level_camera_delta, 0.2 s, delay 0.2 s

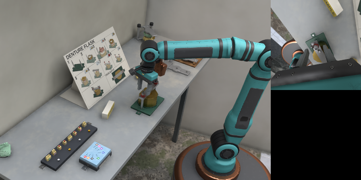R 126 1009 1369, -1 100 0, -71 -1 70, 48. Camera 1142, 5 59 80, 100 -8 0

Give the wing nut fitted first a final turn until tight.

R529430500500500529500
